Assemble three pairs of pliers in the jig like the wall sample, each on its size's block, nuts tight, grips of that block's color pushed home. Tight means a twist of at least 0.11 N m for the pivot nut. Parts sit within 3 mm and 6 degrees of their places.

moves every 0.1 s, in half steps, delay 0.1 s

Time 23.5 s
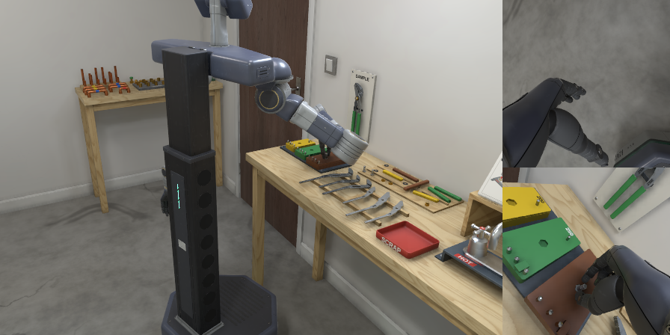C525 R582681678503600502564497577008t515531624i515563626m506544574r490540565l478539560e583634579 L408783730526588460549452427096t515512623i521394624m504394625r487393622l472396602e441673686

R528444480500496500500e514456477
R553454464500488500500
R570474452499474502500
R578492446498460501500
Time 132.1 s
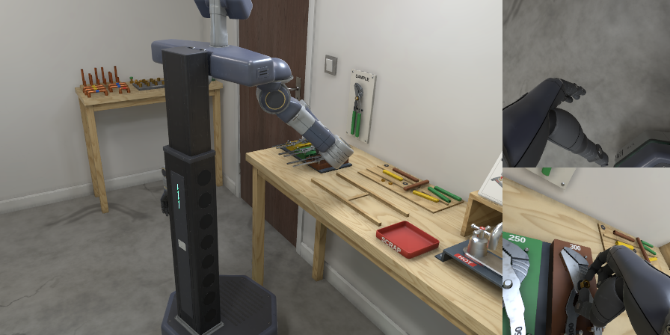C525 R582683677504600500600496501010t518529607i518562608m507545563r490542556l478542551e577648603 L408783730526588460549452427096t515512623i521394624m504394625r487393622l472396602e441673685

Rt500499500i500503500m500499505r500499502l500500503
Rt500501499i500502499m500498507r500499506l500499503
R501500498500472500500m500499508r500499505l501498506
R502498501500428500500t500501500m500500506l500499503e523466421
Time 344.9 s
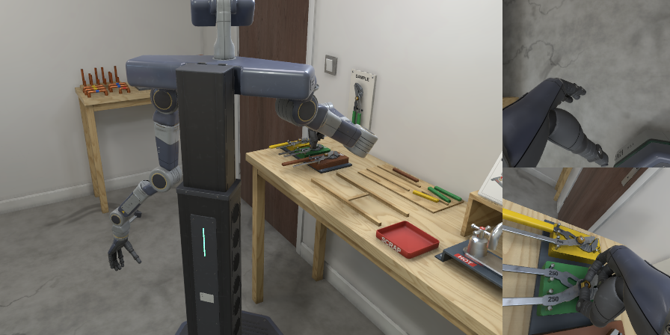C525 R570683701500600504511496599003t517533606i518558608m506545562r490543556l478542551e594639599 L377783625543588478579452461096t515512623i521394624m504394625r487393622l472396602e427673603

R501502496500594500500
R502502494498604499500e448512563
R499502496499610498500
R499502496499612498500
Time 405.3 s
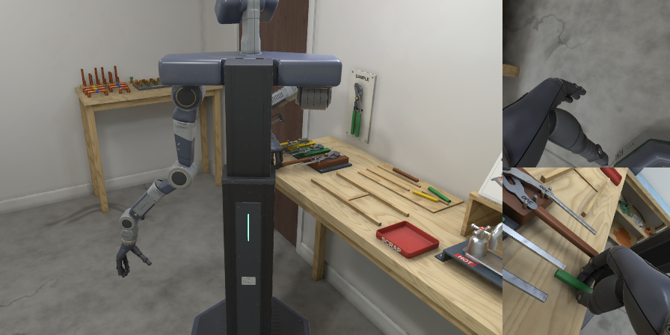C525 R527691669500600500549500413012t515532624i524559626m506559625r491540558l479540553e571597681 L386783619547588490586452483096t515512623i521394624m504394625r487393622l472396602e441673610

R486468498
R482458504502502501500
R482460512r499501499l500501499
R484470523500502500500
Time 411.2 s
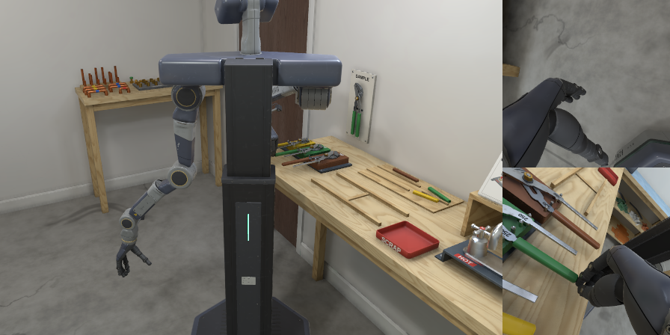C525 R524684684500600500546500411000t515544623i524549625m505550624r490541564l479539558e570598681 L386783619547588490586452483096t515512623i521394624m504394625r487393622l472396602e441673610

R526500513t503517493i497491496m500494497r500500497l501501497e509492498
R531500516502500499500t501507497i499496498m501499499r500500497
R537500524t500497500i500501500m502503501r500500497l500500498
R539500525i502501500m501503501r500500497l500500498
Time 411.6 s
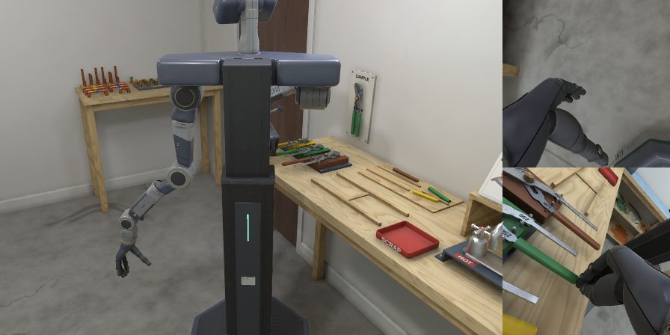C525 R524684684498600499546500411000t514546623i522549625m505550624r490540561l479540555e571597681 L386784618547588490586452483096t515512623i521394624m504394625r487393622l472396602e441673610

R545502526r500501498l500501498
R548502529i502501501l500501500
R550502532t500500499r500501501l500500501
R508502502500500500500t500500499i503502501m500501501e496502501 B500500500
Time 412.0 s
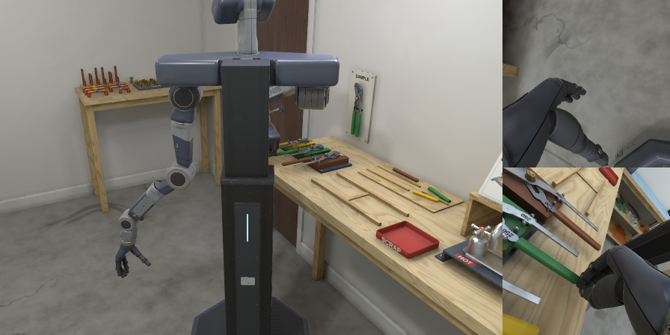C525 R525683684496600498546500411000t513543623i522549625m505552624r490541559l479541553e572597680 L386784618547588490586452483096t515512623i521394624m504394625r487393622l472396602e441673610

Rt500498500i504504501m500502501r500500503l500500502e491500502
Rt500495501i503507501m499503501r500499505l500500503
Rt500495501i503509502m500503501r500500504l500500503
Rt501496501i503510502r499500503
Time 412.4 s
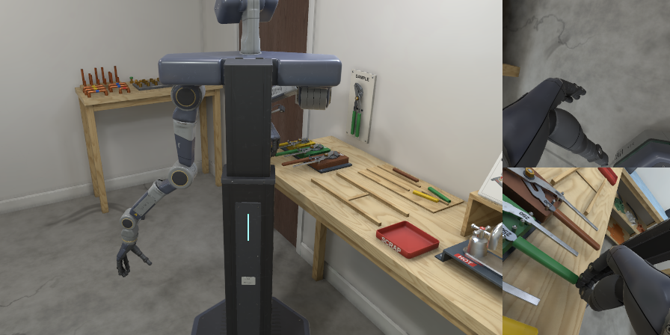C525 R524684684495600497546500411000t512540623i523549624m505554626r490541563l478540556e572598681 L387783619547588490586452483096t515512623i521394624m504394625r487393622l472396602e441673610

R509500504t501499501i502509502r500500502l500500502
R510500503i502509502m501500500
R506500500i501508502
Rt501501500r500499501l500499501
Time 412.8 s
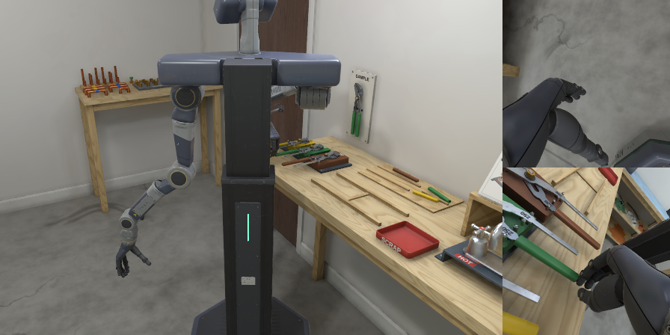C525 R524684684496600498546500411001t513537624i523552625m506555626r490541565l478540558e571597681 L386783619547588490586452483096t515512623i521394624m504394625r487393622l472396602e441673610

R502500499l501499501
R499500496m500499499
R487502488503500495500t501501501i500504501
R477496484504498493500
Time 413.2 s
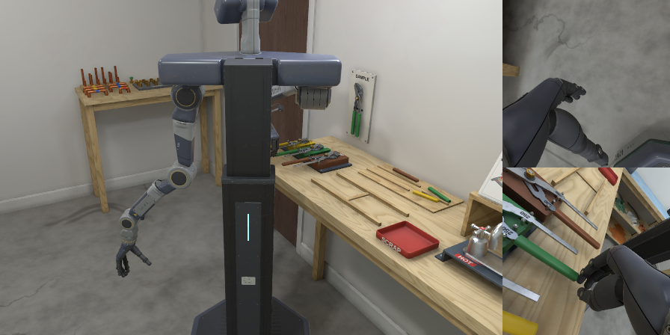C525 R523684684497600498546500411003t514538624i524558626m506555626r490540566l479539559e569598681 L386783619547588490586452483096t515512623i521394624m504394625r487393622l472396602e441673610

R483474487503498495500i500498499e483480502
R495452495i500496499e501464498
R503440497
R503444497i500497500
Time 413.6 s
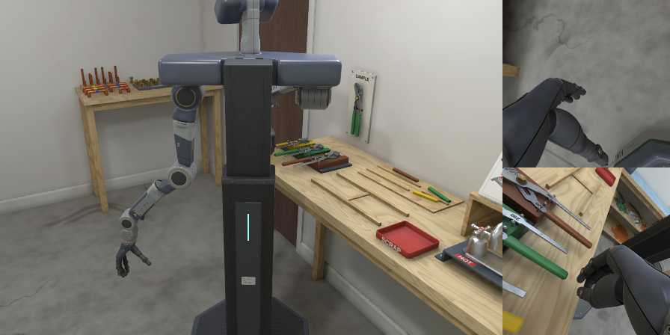C525 R520677682500600500547500412002t515539625i524556625m506554625r490540566l479539559e568592681 L386783619547588490586452483096t515512623i521394624m504394625r487393622l472396602e441673610

R502468499
hold
hold
hold
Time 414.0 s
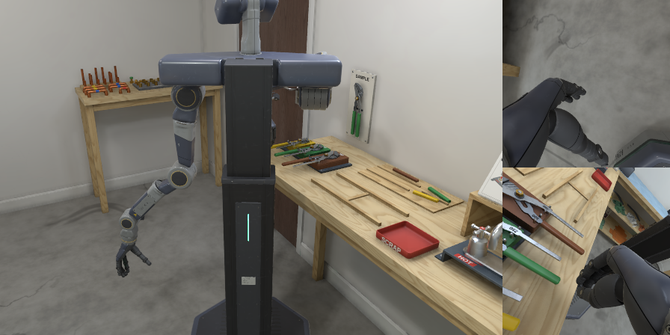C525 R521671682500600500547500412000t515539625i524554626m506554625r490540566l479539559e569590681 L386783619547588490586452483096t515512623i521394624m504394625r487393622l472396602e441673610

Ri500501500
Rt500493501i500511502m500496496
Rt500476503i500528504m499487481
Rt500459501i495541501m500486463
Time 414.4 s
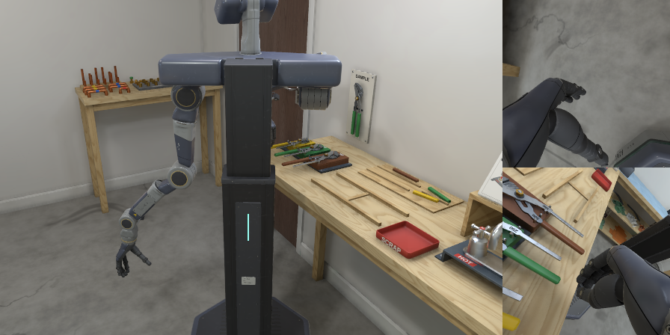C525 R521671682500600500547500412011t515531626i524566628m506549619r490540566l479539559e569590681 L386783619547588490586452483096t515512623i521394624m504394625r487393622l472396602e441673610

Rt501457497i492540496m500492460
Rm501502470
Rt500485496i495512496
hold
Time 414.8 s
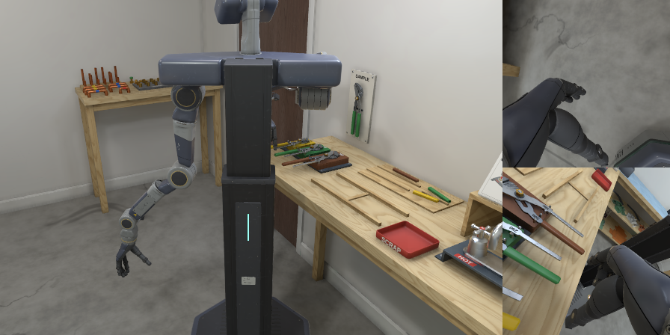C525 R521671682500600500547500412069t515490624i516605624m506543576r490540566l479539559e569590681 L386783619547588490586452483096t515512623i521394624m504394625r487393622l472396602e441673610

Rm500501498
Rt500499500
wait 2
R501496498
hold
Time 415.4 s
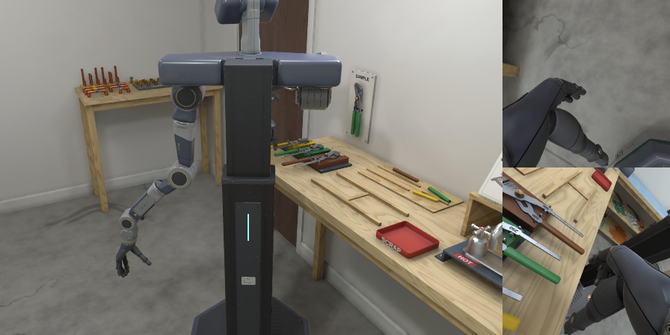C525 R521671682500600500547500412072t515487623i515606624m506544575r490540566l479539559e569590681 L386783619547588490586452483096t515512623i521394624m504394625r487393622l472396602e441673610

R502496499
hold
hold
R501500496
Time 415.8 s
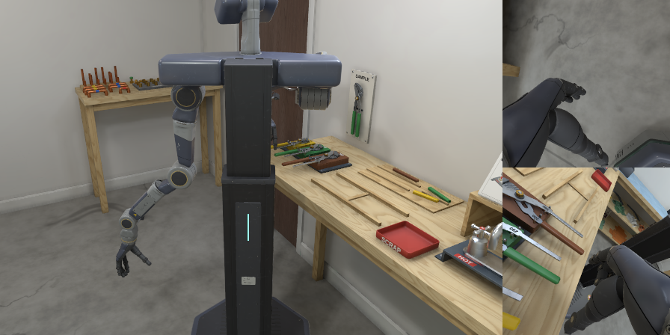C525 R521671682500600500547500412072t515488623i515606624m506544575r490540566l479539559e569590680 L386783619547588490586452483096t515512623i521394624m504394625r487393622l472396602e441673610

hold
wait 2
Re508516500
Re516538500
Re516550500
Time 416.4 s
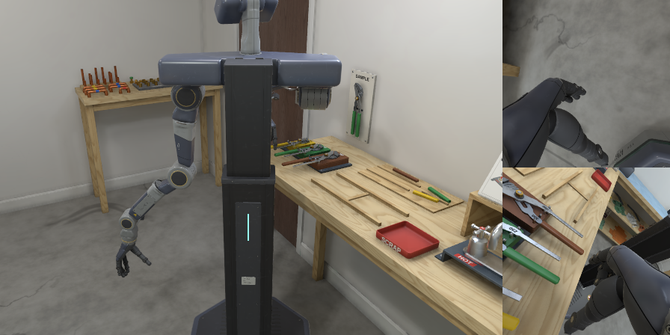C525 R520671682500600500547500412072t515488623i515606624m506544575r490540566l479539559e571594681 L386783619547588490586452483096t515512623i521394624m504394625r487393622l472396602e441673610

Re515552498
Re511540497
hold
hold
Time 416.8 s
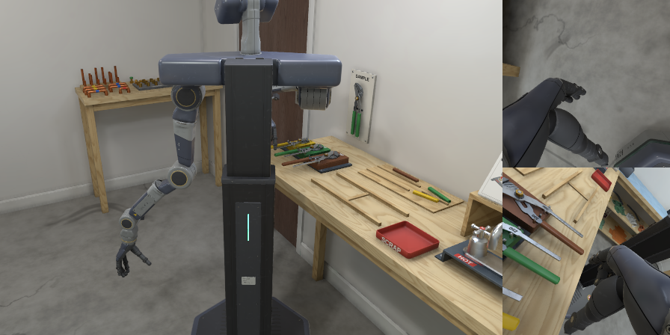C525 R521671682500600500547500412072t515488623i515606624m506544575r490540566l479539559e573602680 L386783619547588490586452483096t515512623i521394624m504394625r487393622l472396602e440673610

hold
hold
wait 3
Re505522497
Re507536496
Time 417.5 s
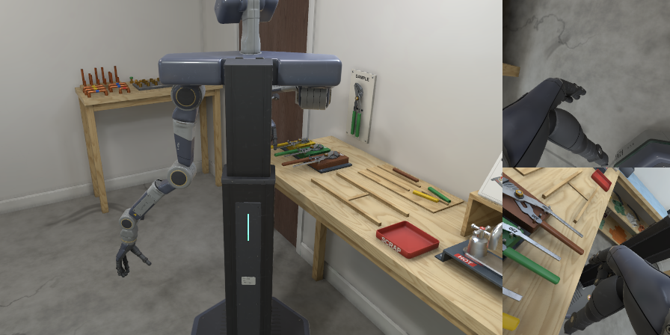C525 R520671682500600500547500412072t515488623i515606624m506544575r490540566l479539559e573603680 L386783619547588490586452483096t515512623i521394624m504394625r487393622l472396602e440673610

R506496502500504500500t500506502i500488502e507530496
R521484508500512500500t500512502i500482502e520500495
R530476512500526500500t500511501i500484501e536488491
R530484512502550501500t500511500i500488500e554496483
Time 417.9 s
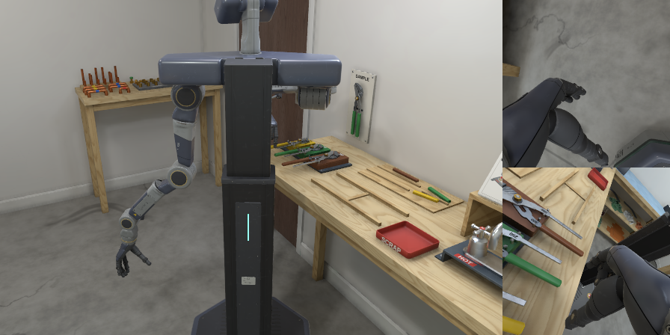C525 R524668684500600500538500407054t515498625i515589626m506544575r490540566l479539559e578605678 L386783619547588490586452483096t515512623i521394624m504394625r487393622l472396602e440672610

R525494509500570500500t500509499i500489500e562506477
R521496508500578500500t500511500i500488500e563514471
R519498507500578500500t500512500i500488500e564512467
R517500505499578502500t500512500i500488500e566514462
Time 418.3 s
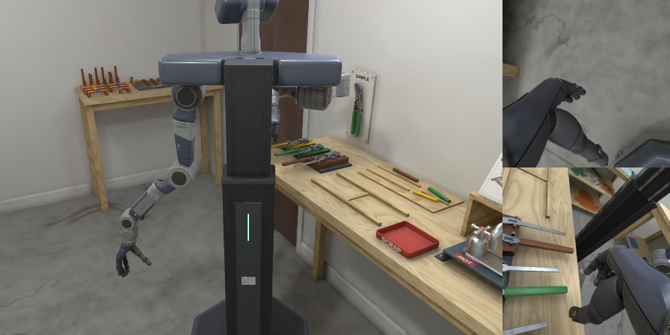C525 R528667686501600500483500401035t515510625i515576626m506544575r490540566l479539559e592607672 L386783619547588490586452483096t515512623i521394624m504394625r487393622l472396602e440673610

R517500505500578500500t500510500i500489500e568514456
R517498507502578501500t500509500i500494500e564508453
R515500506502578501500t500510500i500496500e564510447
R515498504500578500500t500504500e558508445
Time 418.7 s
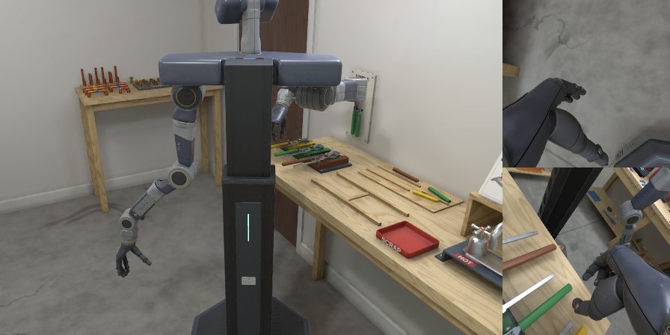C525 R532667688501600500431501428018t515522625i516566626m506544574r490540566l479539559e606610662 L386783619547588490586452483096t515512623i521394624m504394625r487393622l472396602e441673610

R515500504500576500500t500510498i501487497m500500498r500501499l500500499e555506442
R515500504500576500500t500504500i500499500m501500500r500501500l500499500e554502438
R514498504500578500500t501511498i501490497m500500499r500500499e550496437
R515498506500578500500t500500501i499506501m500500501r499500500e542488441
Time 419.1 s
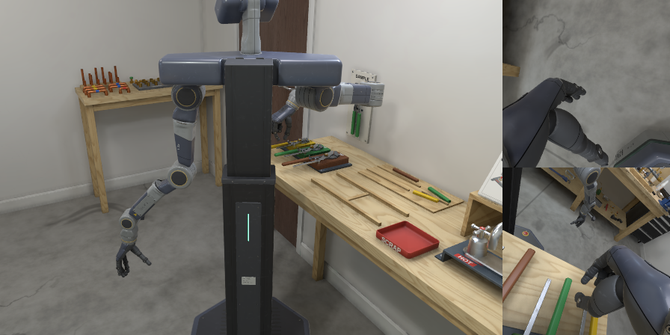C525 R535667689501600500401501485004t516532624i516558624m506544574r490540566l479539559e617610649 L386783619547588490586452483096t515512623i521394624m504394625r487393622l472396602e441673610

R515500506500578500500e538480444
R515500506502578501500r500500501e532472449
R513498506502578501500e525460459
R514498504499574502500e513452474
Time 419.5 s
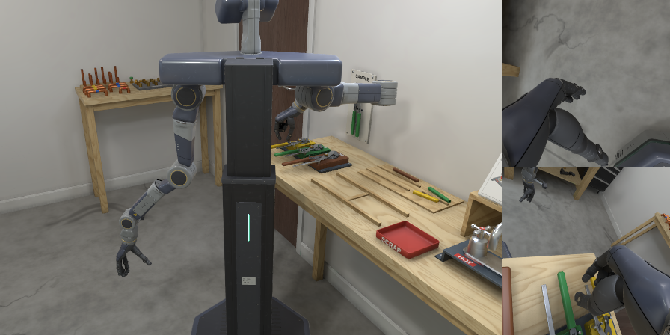C525 R538667691501600500407501536010t515529625i515564625m506544574r490540566l479538559e624603638 L386783619547588490586452483096t515512623i521394624m504394625r487393622l472396602e440673610

R514498504499572502500e510474478
R515500504500574500500l500501500e507540475
R517500507500578500500e501574480
R522498512500580500500
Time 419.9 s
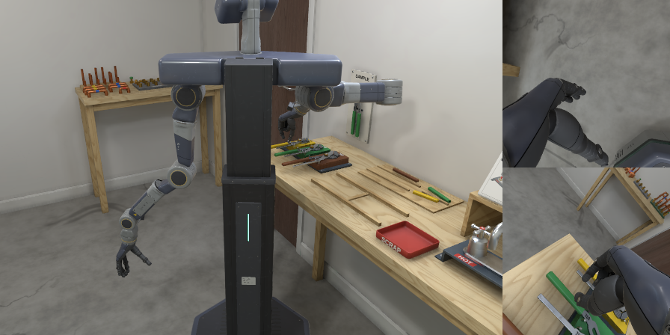C525 R542667692500600499439501580011t515529625i515564625m506544574r490540566l478539559e626608633 L386783619547588490586452483096t515512623i521394624m504394625r487393622l472396602e440673610

R529498516500576500500
R553498528501548498500
R580500540501520498500
R595500546e521472452
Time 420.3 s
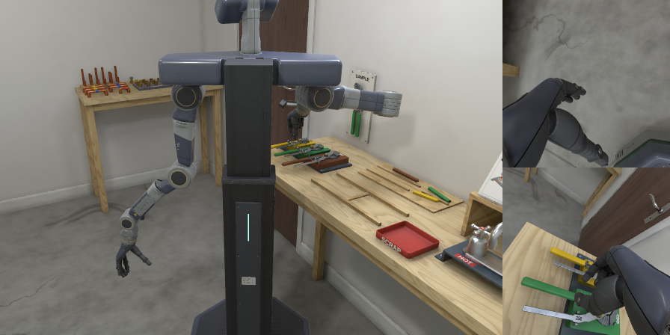C525 R553667698500600499472501596011t515529625i515564625m506544574r490540566l478539559e626613629 L386783619547588490586452483096t515512623i521394624m504394625r487393622l472396602e440673610

R594498543e517470459
R577498537e512476472
R553498526
R527498513
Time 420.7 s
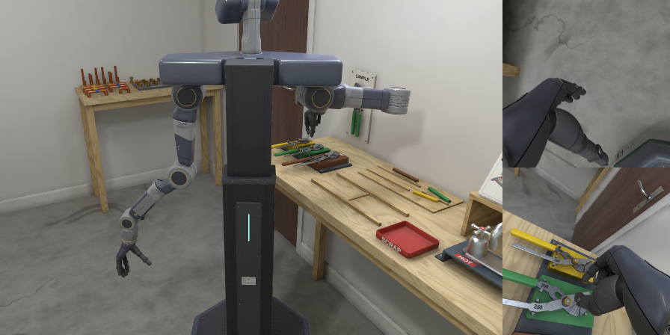C525 R570667706500600499473501596011t515529625i515564625m506544574r490540566l478539559e629608622 L386783619547588490586452483096t515512623i521394624m504394625r487393622l472396602e440673610

hold
hold
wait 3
R497500497
hold
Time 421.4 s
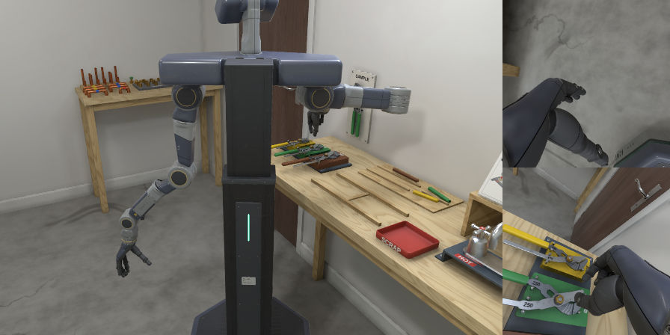C525 R571667707500600499473501596011t515529625i515564625m506544574r490540566l478539559e629608622 L386783619547588490586452483096t515512623i521394624m504394625r487393622l472396602e440673610

hold
R499500498
hold
B500500499
B501498492
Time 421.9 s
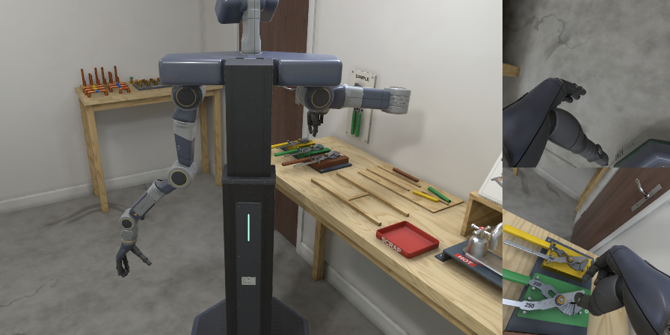C525 R570667706500600499473501596011t515529625i515564625m506544574r490540566l478539559e629608622 L386783619547588490586452483096t515512623i521394624m504394625r487393622l472396602e440673610

B502494479
B503489465
B504485452
B505482441
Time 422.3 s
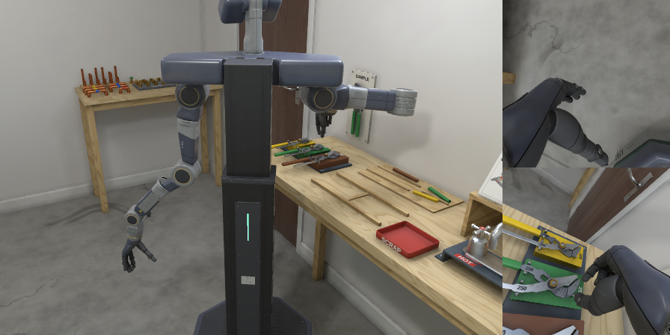C525 R585667700500600499482501598011t515529625i515564625m506544574r490540566l478539559e635608611 L394783631546588485584452475096t515512623i521394624m504394625r487393622l472396602e447673617

B506480433
B506479429
B506478428
B506479431
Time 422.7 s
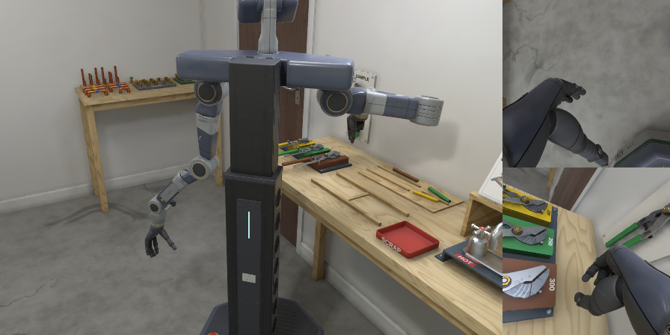C525 R617667682500600499503501600011t515529625i515564625m506544574r490540566l478539559e646608584 L415783655541588476577452458096t515512623i521394624m504394625r487393622l472396602e463673630

B505481436
B504484444
B504487455
B503491469
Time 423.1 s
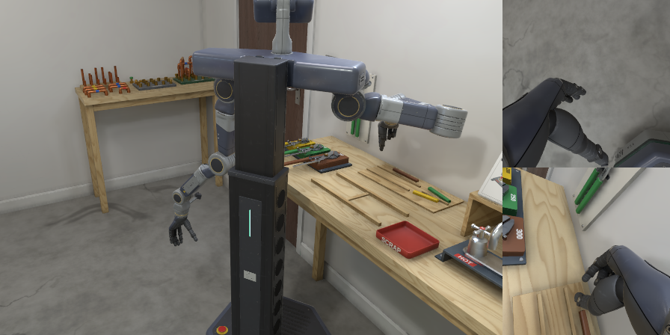C525 R639667663499600500520501598011t515529625i515564625m506544574r490540566l478539559e651608561 L435783670536588469568452445096t515512623i521394624m504394625r487393622l472396602e479673638

B501495483
hold
hold
hold
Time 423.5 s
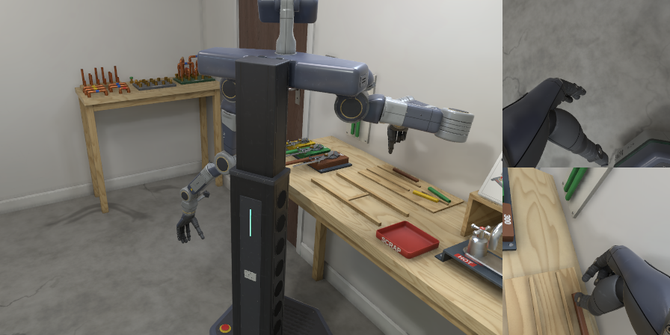C525 R642667659499600499523501597011t515529625i515564625m506544574r490540566l478539559e651608557 L439783673536588468567452443096t515512623i521394624m504394625r487393622l472396602e481673638

hold
hold
hold
hold
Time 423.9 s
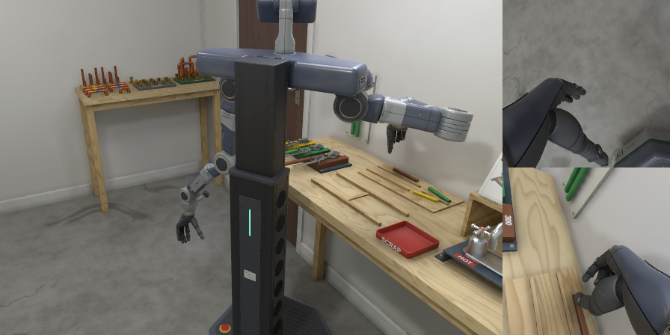C525 R642667659500600499523501597011t515529625i515564625m506544574r490540566l478539559e651608557 L438783673536588468567452443096t515512623i521394624m504394625r487393622l472396602e481673638

hold
R520498489500526500500
R541500480500552500500
R545506477500568500500
R541514480501574498500
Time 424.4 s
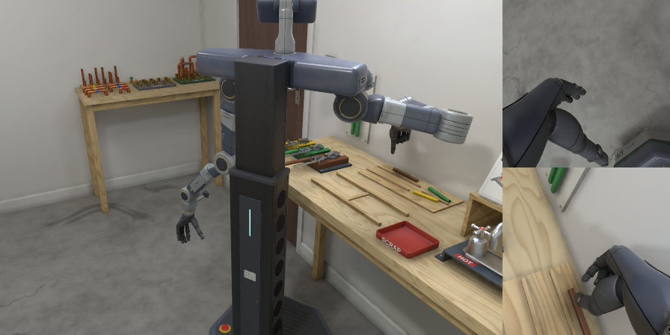C525 R647668656499600499547501588011t515529625i515564625m506544574r490540566l478539559e650611556 L438783673536588468567452443096t515512623i521394624m504394625r487393622l472396602e481673638

R531528485501576498500e502540533
R521542489501574498500e501546544
R512552493501550498500e497542536
R505550495499522498500
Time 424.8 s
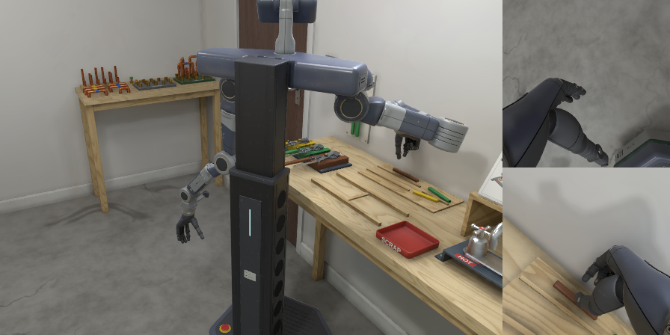C525 R654676653500600501587500550011t515529625i515564625m506544574r490540566l478539559e650621563 L438783673536588468567452443096t515512623i521394624m504394625r487393622l472396602e481673638

R501530496498506499500
R499510498
hold
hold
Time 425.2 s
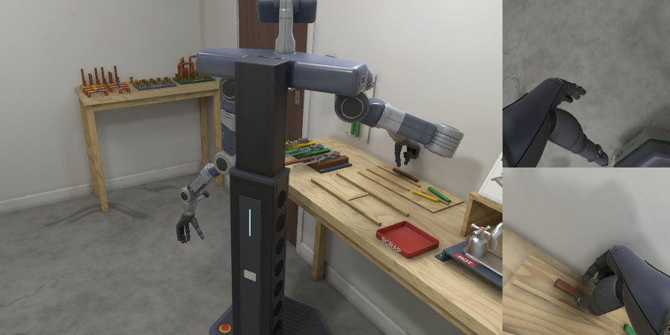C525 R654680653500600500588500547011t515529625i515564625m506544574r490540566l478539559e649623564 L438783673536588468567452443096t515512623i521394624m504394625r487393622l472396602e481673638

hold
R498502501
R491516512
R484532521500498500500
R490540516
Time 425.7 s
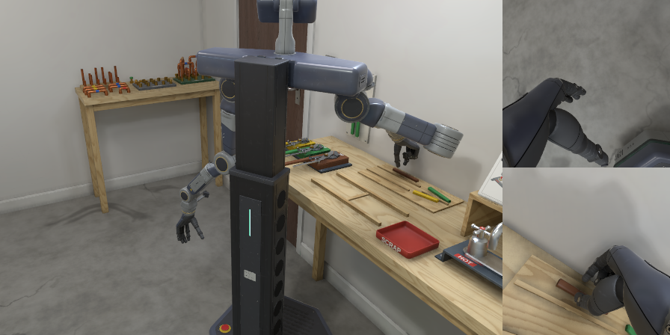C525 R653683655500600500588500548011t515529625i515564625m506544574r490540566l478539559e649625567 L438783673536588468567452443096t515512623i521394624m504394625r487393622l472396602e481673638

R497538505
R498522499
hold
Rt500505500i500497500
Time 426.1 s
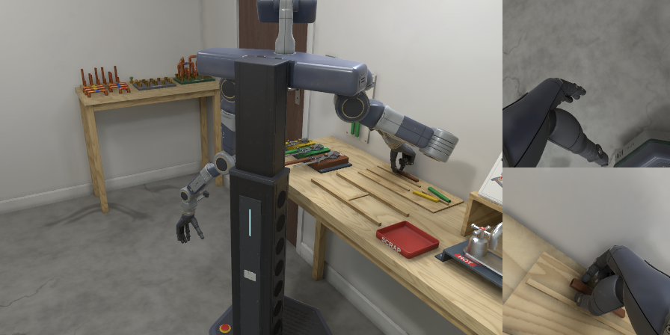C525 R652689657500600500588500548010t515529625i515565625m506544574r490540566l478539559e648628568 L438783673536588468567452443096t515512623i521394624m504394625r487393622l472396602e481673638

Rt500505500i500496500
Rt500506500i500495500
Rt500507499i500495500
Rt501507499i501495500
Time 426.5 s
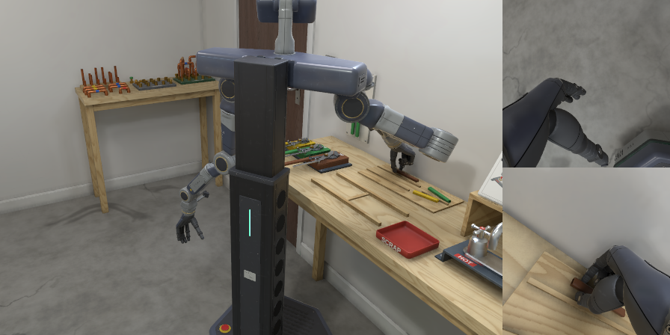C525 R652689657500600500588500548007t514531625i515561626m506544574r490540566l478539559e648628568 L438783673536588468567452443096t515512623i521394624m504394625r487393622l472396602e481673639

Rt500503499i500498500
Rt501507498i501495498m500500499r500500499
Rt501512497i501491497m500500497r500500497l501500497
Rt502515496i502489496
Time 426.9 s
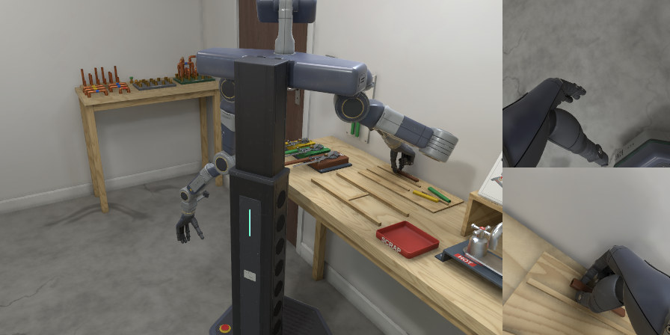C525 R652689657500600500588500548005t515532625i516559626m506544574r490540566l478539559e648628568 L438783673536588468567452443096t515512623i521394624m504394625r487393622l472396602e481673638

Rm500500497r500500497
Ri502489496m500500497r500500497l501500498
Rm500500497r500500497l500500498
hold
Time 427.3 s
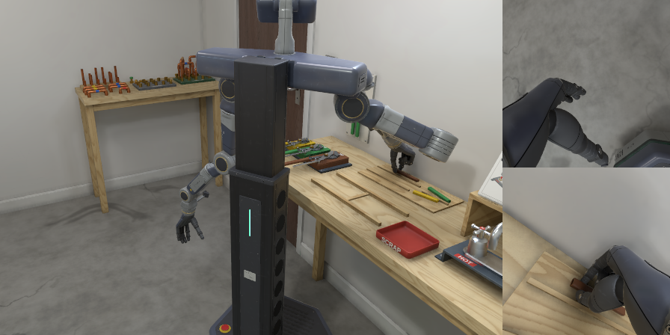C525 R652689657500600500588500548004t515533625i516559625m506544570r490540562l479539556e648628568 L438783673536588468567452443096t515512623i521394624m504394625r487393622l472396602e481673638

Rm500500497r500500497l500500498
hold
R501500498m500500497r500501497l500501498e502494499
R501476498e508482500
R497446497m500500497l500501498e511474499
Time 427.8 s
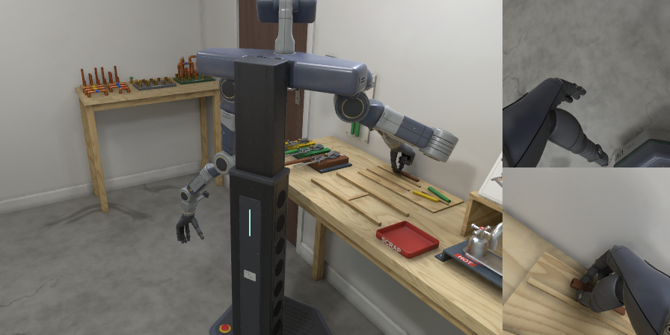C525 R652687657500600500588500548003t515533625i516559625m506544566r490541558l479540553e649626568 L438783673536588468567452443096t515512623i521394624m504394625r487393622l472396602e481673639

R470426494t501513496m500500497r499501498e512472503
R444424493501496498500e511474511
R423442494501478498500e509480506
R415464492500460500500m500501499r500502499l500501499e506482493
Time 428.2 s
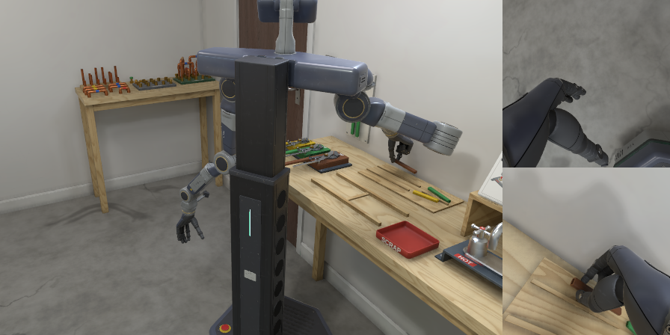C525 R644674656501600500586499551003t515534625i516560625m506544563r490541556l478541551e651621569 L438783673536588468567452443096t515512623i521394624m504394625r487393622l472396602e481673639

R422480492499442502500e503478474
R428490491499430502500e500474463
R434496491500426500500e500466461
R438498494500424500500e502460468
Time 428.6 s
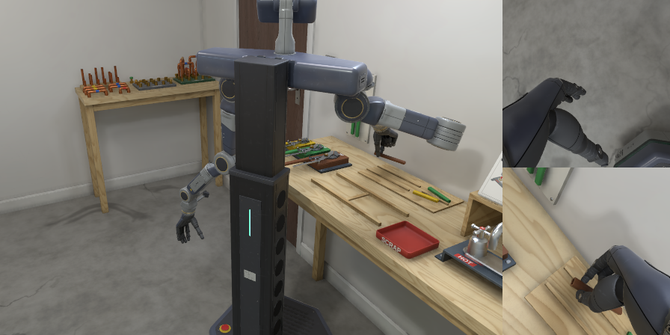C525 R627670655500600500555500584004t515534625i516560625m507545562r490543556l478542551e651615562 L438783673536588468567452443096t515512623i521394624m504394625r487393622l472396602e481673638

R441500495499424502500e504452476
R446500494501424502500e506438485
R448498494501424502500
R450498495500424500500
